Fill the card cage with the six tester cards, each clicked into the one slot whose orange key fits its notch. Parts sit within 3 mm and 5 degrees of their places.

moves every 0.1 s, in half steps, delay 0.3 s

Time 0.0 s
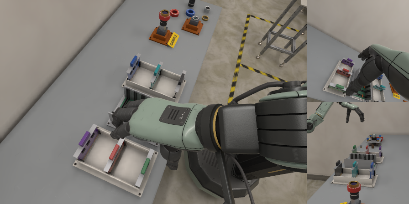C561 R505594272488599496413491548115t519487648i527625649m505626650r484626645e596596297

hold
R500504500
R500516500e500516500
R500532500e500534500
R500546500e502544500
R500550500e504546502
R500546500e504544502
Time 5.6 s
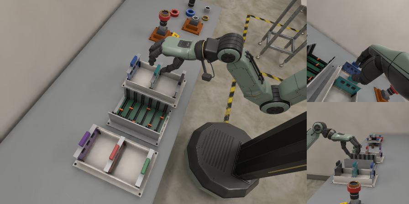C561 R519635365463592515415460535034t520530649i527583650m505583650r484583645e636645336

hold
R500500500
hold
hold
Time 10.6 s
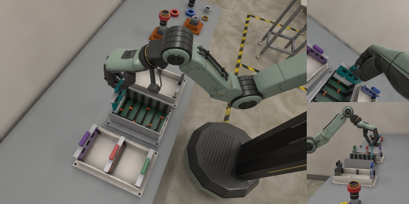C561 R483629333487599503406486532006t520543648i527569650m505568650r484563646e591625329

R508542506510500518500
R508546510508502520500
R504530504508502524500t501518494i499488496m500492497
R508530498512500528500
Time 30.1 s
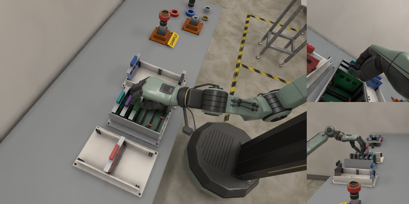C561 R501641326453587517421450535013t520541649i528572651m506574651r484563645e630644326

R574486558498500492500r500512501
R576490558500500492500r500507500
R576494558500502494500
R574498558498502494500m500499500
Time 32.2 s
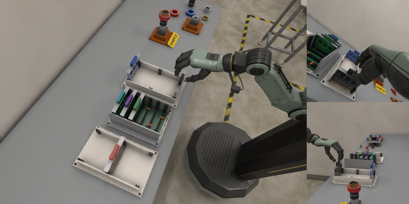C561 R545643359464592515415461536030t519531649i528581650m506580650r484582645e665646330

R500510500t500504500i500494500m500494500r500495500
Rt500504500i500494500m500494500r500495500
Rt500504500i500494499m500494499r500495500
Rt500505500i500493499m500497499r500495500
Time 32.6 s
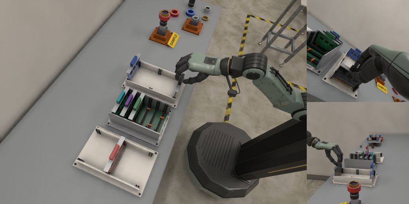C561 R545648359464592516415461536016t520537649i528572650m506571650r484574645e668646329

Rt500501499i500498499r500495500
Rt501509497i499496498m500497498r500493500
Rt501516495i499492497m500495498r500494500
Rt502522493i499489496m500493497
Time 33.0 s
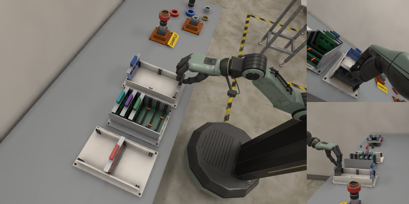C561 R545648359464592516415461536010t520539649i528568650m505568650r484569645e668646329

R498490500498500498500t502520493
R498480500496500494500i500488496r500499500
R496470502494500488500
R494458502494500484500t502519494
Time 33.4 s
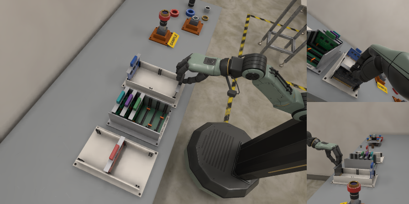C561 R545647359465592515415462536008t519541648i527568650m505568650r484562645e667646329

R496442502496500488500
R496432498
R480432480
R458440458
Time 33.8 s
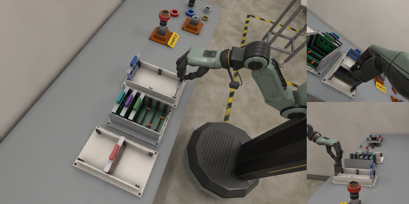C561 R544638359473596512412471537007t520540648i528567650m505567650r484562645e653647332

R438452442
R428462432
R424470426
R424476426500498500500
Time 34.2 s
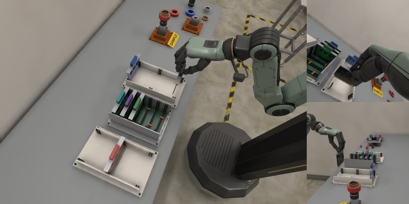C561 R536625351474596512412471537007t520540648i528566650m505567650r484562645e635645333

R424482426
R426490428
R436500438
R450510450
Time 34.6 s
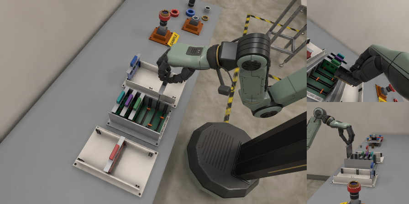C561 R519620335474596512411472537007t520540648i528566650m505567650r484562645e617639327

R468516470
R486520486
R496514496
hold
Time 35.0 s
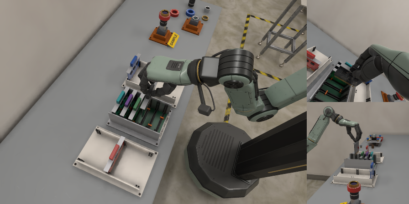C561 R508621324475596512411472537007t520540648i528566650m505567650r484562645e610636322

hold
R500512504498502500500
R498526508496502498500
R498534506
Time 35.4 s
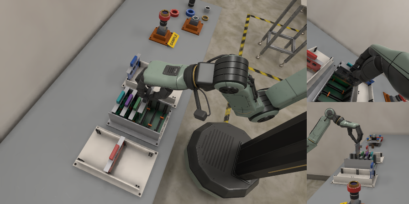C561 R507623323474596512411471537007t520540648i528566650m505567650r484562645e611637322

R500536502
R504538498502500506500
R504542498504500512500
R506548498508500518500
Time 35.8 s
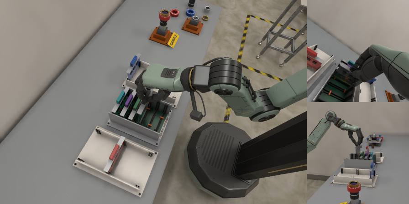C561 R507630324475596510411473538007t520540648i528566650m505567650r484562645e614638324

R506544498510500526500
R508540498510500526500
R508540498508500522500
R502546500506500512500
